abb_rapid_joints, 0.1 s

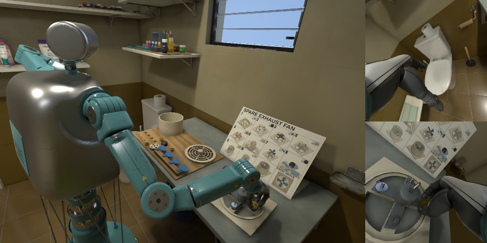R joints 0 47 34 83 46 -66 -5, 396 -649 44, -1 0 -100, 91 -41 -1, 22, tips 15 29 124, 23 65 125, 6 66 125. L joints 28 112 -45 136 45 -48 86, 366 446 157, 0 0 -100, -91 -42 0, 96, tips 15 12 123, 21 -106 124, 4 -106 125. Torso joints 317. Base. Camera -194 -767 627, 69 59 -42, 66 -75 4
T_ROB_R: MoveAbsJ [-0.2,46.8,33.6,83.3,45.6,-66.1,-4.5], vmax, fine, tool0;
T_ROB_R: g_MoveTo 21.8;
T_ROB_R: Set_thumb [15.5,29.1,124.1];
T_ROB_R: Set_index [23.4,65.5,124.8];
T_ROB_R: Set_middle [6.4,66.2,125.3];
T_ROB_L: MoveAbsJ [28.0,111.6,-44.9,136.0,45.2,-48.4,85.7], vmax, fine, tool0;
T_ROB_L: g_MoveTo 96.0;
T_ROB_L: Set_thumb [15.2,11.9,123.1];
T_ROB_L: Set_index [21.2,-105.6,124.3];
T_ROB_L: Set_middle [4.1,-106.2,125.3];
Set_torso [317.3];
Set_base [0.0,0.0,0.0];

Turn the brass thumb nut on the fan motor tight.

T_ROB_R: MoveAbsJ [4.1,52.3,31.6,69.6,67.7,-68.6,-40.1], vmax, fine, tool0;
T_ROB_R: g_MoveTo 21.4;
T_ROB_R: Set_thumb [15.4,29.5,124.0];
T_ROB_R: Set_index [23.4,64.8,124.9];
T_ROB_R: Set_middle [6.4,65.7,125.2];
T_ROB_L: MoveAbsJ [28.0,111.6,-44.7,136.0,45.4,-48.5,85.6], vmax, fine, tool0;
